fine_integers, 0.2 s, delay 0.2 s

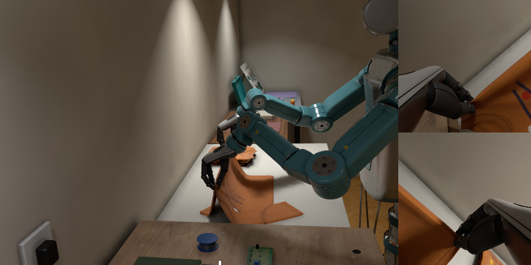R 633 -158 132, 9 1 -100, 99 12 9, 0, tips 15 36 125, 21 50 125, 4 50 125. L 589 220 131, 8 1 -100, -99 -11 -8, 0, tips 15 -38 125, 22 -53 126, 4 -51 126. Base. Camera 277 1377 609, 28 -93 -25, -96 -27 -7
63332,-15784,13226,20457,23022,1062,0,1541,3630,12480,2113,5003,12531,411,4994,12487,58881,21981,13147,-22991,20496,-908,0,1536,-3803,12534,2175,-5259,12629,357,-5081,12556,0,0,0

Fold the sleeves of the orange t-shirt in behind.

63755,-16369,15108,20512,22578,1356,0,2011,7661,10309,1828,2449,11108,508,3789,11774,60101,21507,15107,-22546,20548,-1326,0,2034,-8088,10137,1775,-2481,11101,476,-3780,11765,-1,22,0
